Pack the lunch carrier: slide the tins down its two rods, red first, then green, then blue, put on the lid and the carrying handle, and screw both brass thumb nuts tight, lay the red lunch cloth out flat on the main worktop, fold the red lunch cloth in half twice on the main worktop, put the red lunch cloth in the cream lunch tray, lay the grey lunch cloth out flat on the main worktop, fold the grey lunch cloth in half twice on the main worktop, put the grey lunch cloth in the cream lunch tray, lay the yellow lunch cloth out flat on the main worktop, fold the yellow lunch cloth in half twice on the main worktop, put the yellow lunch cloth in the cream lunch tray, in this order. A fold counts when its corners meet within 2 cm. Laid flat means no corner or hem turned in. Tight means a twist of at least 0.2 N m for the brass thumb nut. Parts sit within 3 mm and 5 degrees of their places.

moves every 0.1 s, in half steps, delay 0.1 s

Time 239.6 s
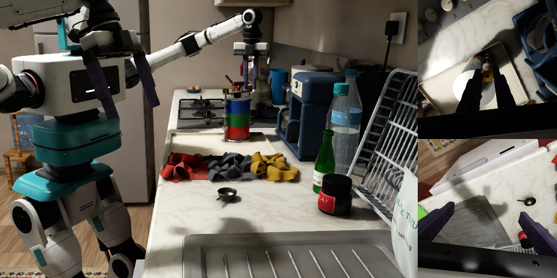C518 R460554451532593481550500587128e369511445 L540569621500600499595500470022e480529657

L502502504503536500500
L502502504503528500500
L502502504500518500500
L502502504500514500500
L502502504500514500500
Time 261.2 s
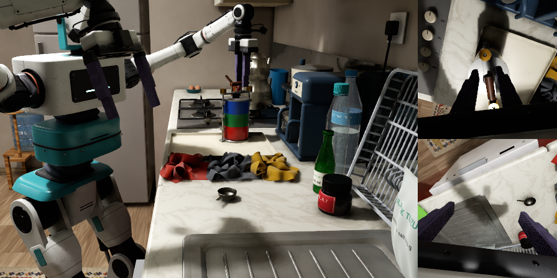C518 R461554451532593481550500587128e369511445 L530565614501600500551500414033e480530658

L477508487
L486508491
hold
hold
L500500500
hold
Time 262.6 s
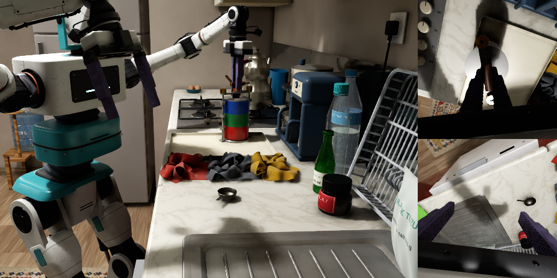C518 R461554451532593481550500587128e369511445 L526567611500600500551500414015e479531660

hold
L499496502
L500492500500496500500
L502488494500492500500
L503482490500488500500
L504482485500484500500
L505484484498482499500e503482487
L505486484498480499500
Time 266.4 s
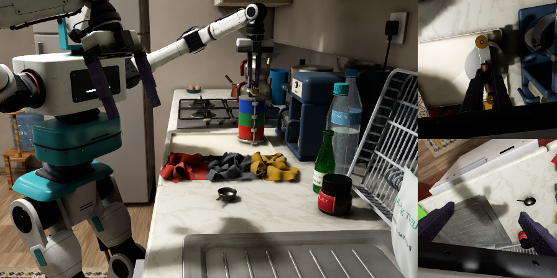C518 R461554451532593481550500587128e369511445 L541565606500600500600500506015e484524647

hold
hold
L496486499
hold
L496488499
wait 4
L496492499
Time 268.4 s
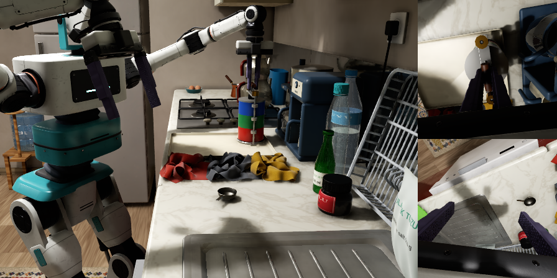C518 R461554451532593481550500587128e369511445 L541567606500600500600500506015e484525648

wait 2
L497494500500500500510
L497502500500500500518
L497500500e496494502
L498498499
L500498500
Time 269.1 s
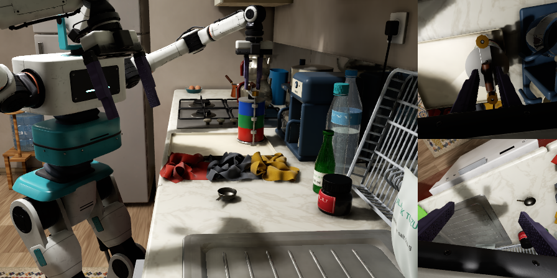C518 R460554451532593481550500587128e369511445 L541566606500600500600500505033e484525648

hold
hold
hold
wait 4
L502502501
L504502501
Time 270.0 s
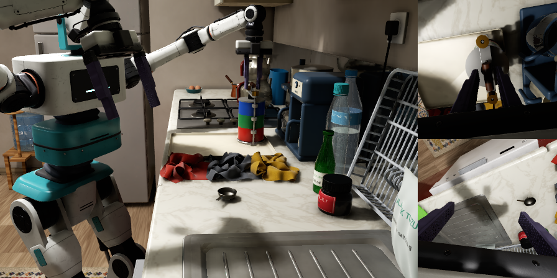C518 R461554451532593481550500587128e369511445 L541566606500600500600500505033e484524648

hold
hold
hold
L499496494
L499494489
L500492477
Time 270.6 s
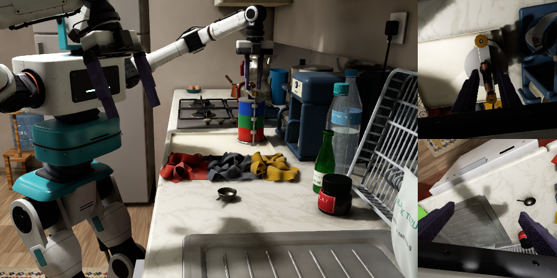C518 R461554451532593481550500587128e369511445 L541566605500600500600500505033e484524647

L502492468
L503494461
L503498458
L503500458
L502500460
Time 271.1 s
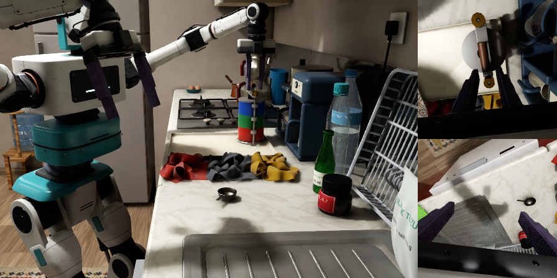C518 R461554451532593481550500587128e369511445 L542565596499600500600501506033e486522641

L501500473500490500500
L501502486500478500500
L501502496498472499500
L498502499498470499500e496494505
L500502500500470500500
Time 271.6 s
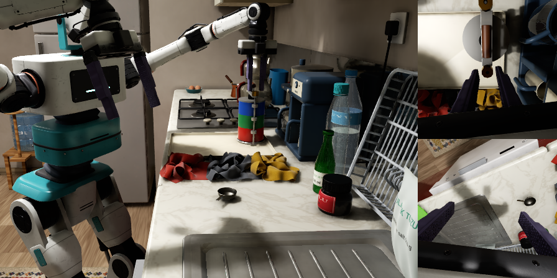C518 R461554451532593481550500587128e369511445 L542565590500600500598500522033e488522636

L500502500500470500500
L500504500500468500500
L500502500500468500500
L500502500500468500500
L500502500500468500500
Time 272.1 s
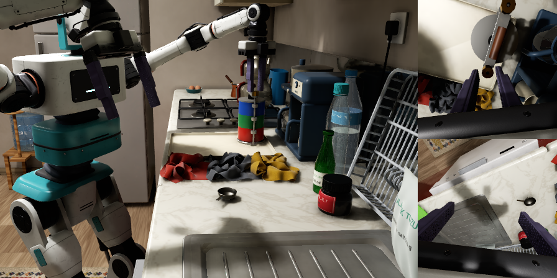C518 R461554451532593481550500587128e369511445 L542566590500600500587500550033e487521637

L500504500500470500500
L500504500500470500500e497494500
L500506500500468500500
L500506500500470500500
L500510500500470500500
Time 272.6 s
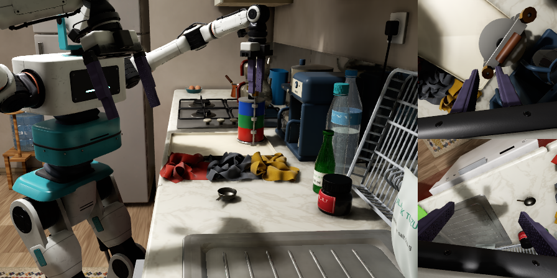C518 R461554451532593481550500587128e369511445 L542567590500600500568500573033e487521637

L500510500500472500500
L500506500500480500500
L500504500500488500500
L500502500500494500500
hold
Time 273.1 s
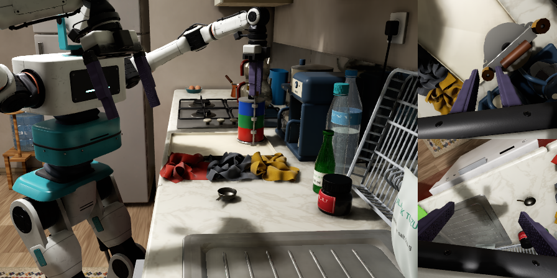C518 R461554451532593481550500587128e369511445 L542569590500600500552500585033e487521638

hold
L499498502500500500497
L500500503
L500500503
L500500500500500500468
hold
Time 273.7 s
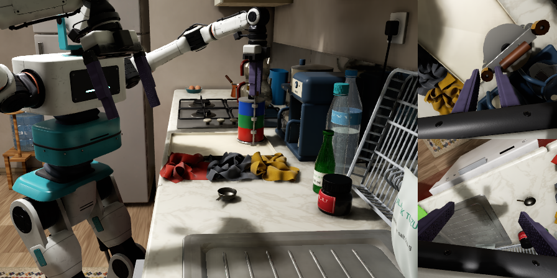C518 R461554451532593481550500587128e369511445 L542569591500600500552500585022e487521638

hold
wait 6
L500500500500508500500
L500500500500514500500
L500500500500518500500
L500500500500518500500
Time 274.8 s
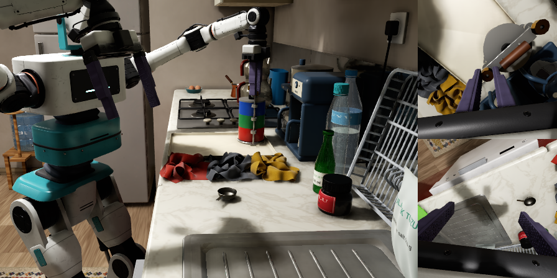C518 R461554451532593481550500587128e369511445 L542569591500600500557500582022e487522638

L501500498500514500500
L501500498500510500500
L501500498500508500500
L501500498500508500500
L501500498500508500500
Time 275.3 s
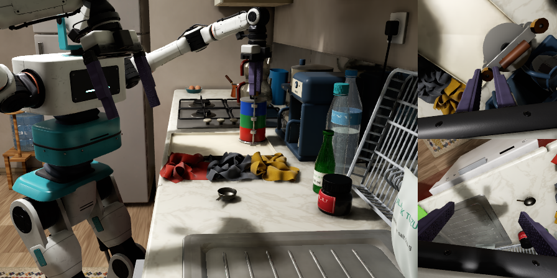C518 R461554451532593481550500587128e369511445 L542569591500600500565500576022e487522638

L501500498500508500500
L501500498498508499500
L501500498498508499500
L501500498500508500500
L501500498500510500500e498496499
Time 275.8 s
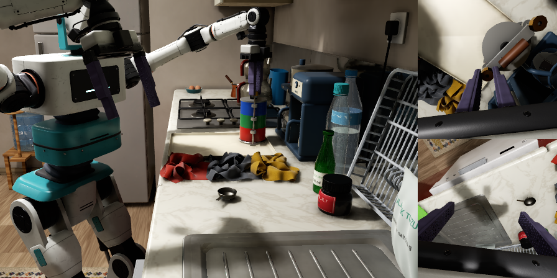C518 R460554451532593481550500587128e369511445 L542569591500600500568500573022e487522638

Le497494500
L500500500500500500500
hold
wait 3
L501500498500504500500
L501500498500508500500
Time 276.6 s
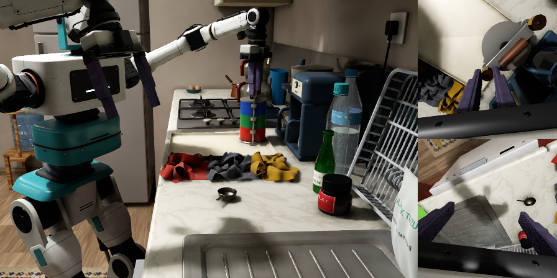C518 R461554451532593481550500587128e369511445 L541569591500600500570500572022e487522638

L501500498500510500500
L501500498500510500500
L501500498500510500500
L501500498500508500500
L500500500500506500500
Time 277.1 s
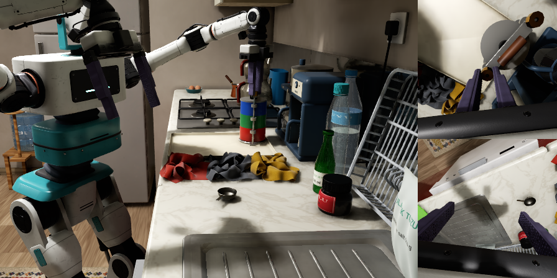C518 R461554451532593481550500587128e369511445 L542569591499600501574500567023e487522638

L500500500500506500500
hold
L500500500500506500500
L500500500500508500500
L500500500500510500500
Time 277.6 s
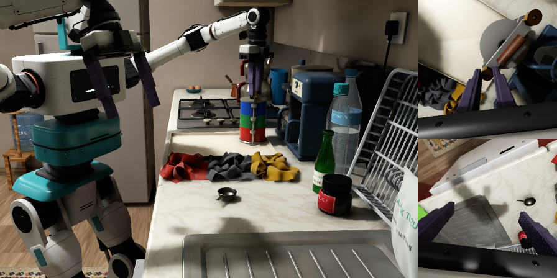C518 R461554451532593481550500587128e369511445 L542569591499600501576500565023e487522638

hold
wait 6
L500500500500502500510
hold
hold
hold
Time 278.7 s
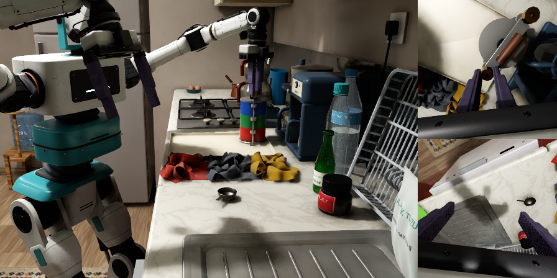C518 R461554451532593481550500587128e369511445 L542569591500600501578500562023e487522638

hold
hold
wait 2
R501502506 L500492500
R502504510500500503500 L498482499500500500505
R503506518503500505500 L489474494500498500500
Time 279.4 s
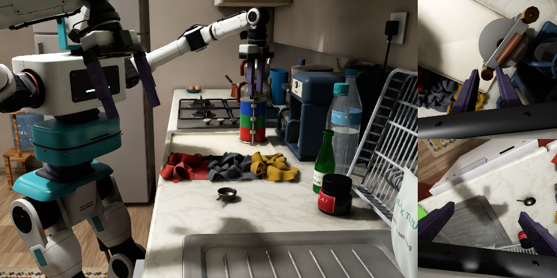C518 R461554452532593481550500587128e369511445 L542568591500600501579500561033e487522638

R504510527505500507500 L478472490500494500516
R504510529505500507500 L463480483498492499500
R505510532505500509500 L451490475500490500512
R505512532505500509500 L445496473500488500500
R506514531504500508500 L445498473499488502511
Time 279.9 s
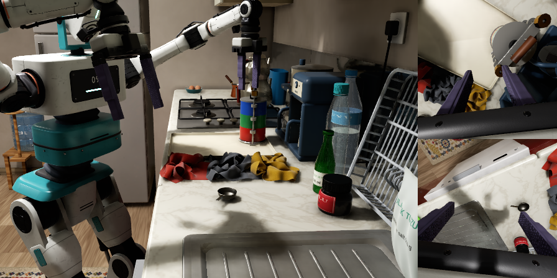C518 R462556459526595485550500587128e374510447 L534563587500600500575500566059e486520639

R506512531505500507500 L445496473499488502500
R505510532507500508500 L446496472500488500510e491488505
R505510532505500509500 L447498467499488502500e492486501
R506512531504500508500 L448500466499490502509
R508512532505500507500 L449500464499492502500
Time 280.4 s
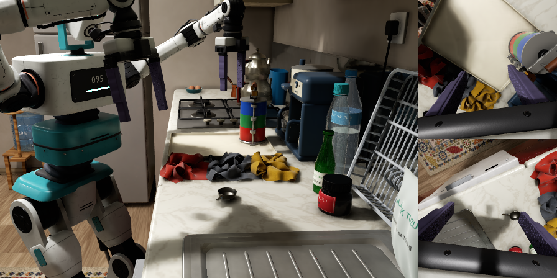C518 R463560467518598489550500587128e381508450 L519562579501600500567499574080e483517642

R505510532507500508500 L448500463499492502509
R505510532505500509500e523494516 L448500463500490500500
R506512531504500508500e523494516 L449500464500490500509
R505512532505500507500e523498513 L451498465499492502500
R505512532505500507500 L449500464500492503509
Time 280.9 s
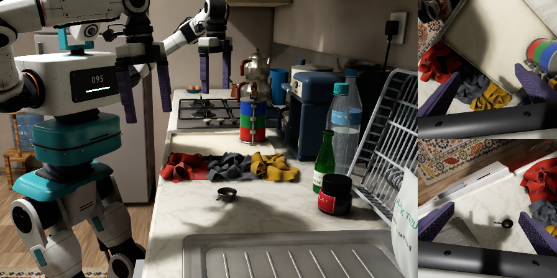C518 R465563476510599494550500587128e388507453 L505562569501600500560499580107e483514638

R506510531504500508500 L451500462500490503500e495480478
R506510531505500509500 L449500464499490502509e492478478
R505510532507500508500 L451500465500492500500
R504510529505500507500 L454500468500492500503
R504508521503500505500 L466500475
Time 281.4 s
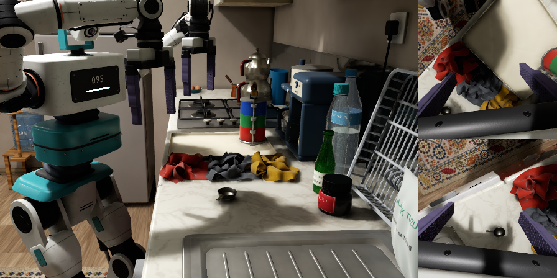C518 R466566485503600498550500587128e395508457 L491562559500600501553499585125e481509632

R503504513 L479500485499498502500
R501502506 L491500492499498502500
hold
L500500500
hold
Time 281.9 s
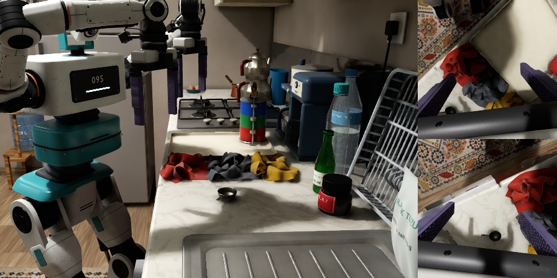C518 R467567488500600500550500587128e398508459 L485562555500600500550500587128e481507629

hold
B500500495
B500500487
B500500478
B500500469
B500500460
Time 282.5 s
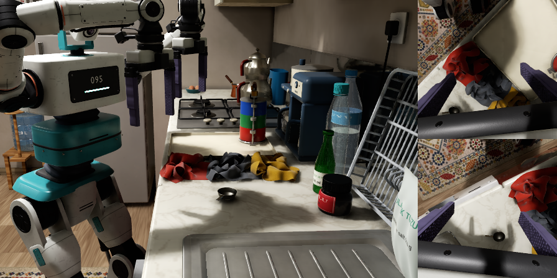C518 R464567485500600500553500585128e394508458 L485562552500600500553500585128e483507626

L500500497 B500500452
R498500499 B500500445
B500500439
B500500434
B500500429
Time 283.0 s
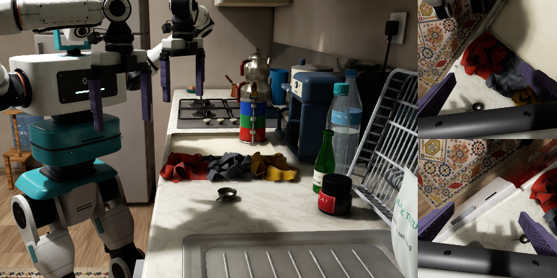C518 R446567471500600500568500573128e373508457 L480562532500600500568500573128e492507605

R498500499 B500500424
B500500421
L498500499 B500500420
B500500420
B500500420
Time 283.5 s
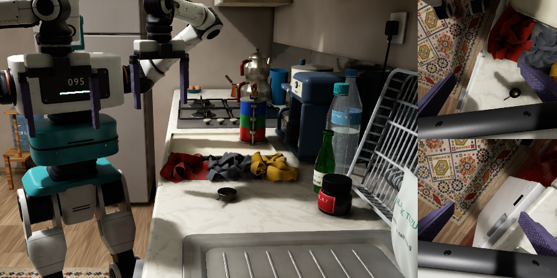C518 R415567455500600500586500550128e341508464 L465562504500600500586500550128e498507570

B500500422
B500500424
B500500428
B500500432
B500500438
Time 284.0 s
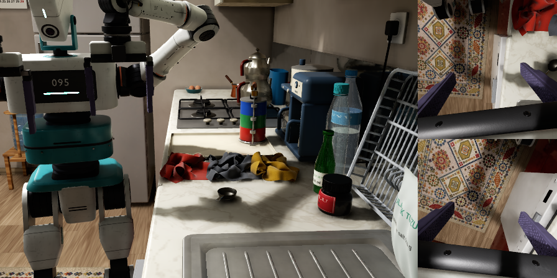C518 R381567450500600500597500523128e312508480 L443562482500600500597500523128e494507536

L502500501 B500500444
B500500451
R503500500 B500500459
B500500468
B500500476
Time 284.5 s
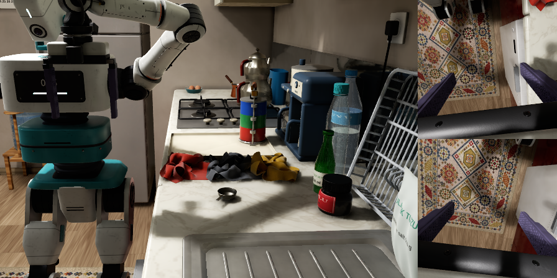C518 R357567452500600499600500502128e296508495 L424562471500600500600500503128e485507513

L502500501 B500500485
R503500500
L503500500 B507500499
B518500500
B531500500
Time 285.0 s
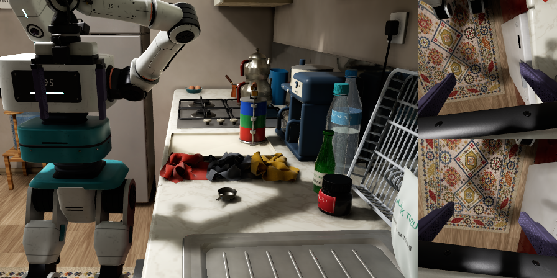C518 R352567453500600499600500498128e293508498 L420562468500600500600500498128e482507507

B543500500
B552500499
B558500499
B562500499
B562500499
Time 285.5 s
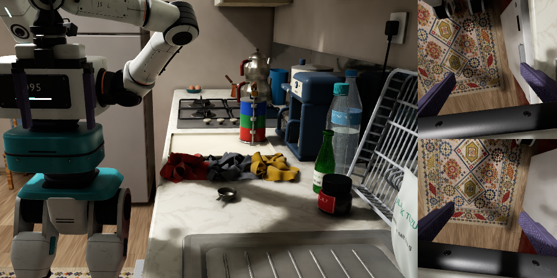C518 R351567428500600499600500497128e292508474 L419562444500600500600500498128e482507483

B560500499
B555500500
B547500500
B537500500
R499498504500500500500 B525500500
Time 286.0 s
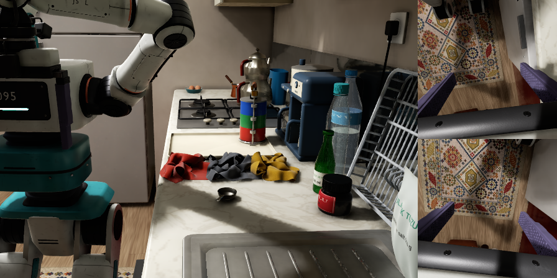C518 R350567396500600500600500497128e291508443 L418562412500600500600500497128e481507451

B512500500
B503500502
B501500510
B502500520
R503500497 B505500530
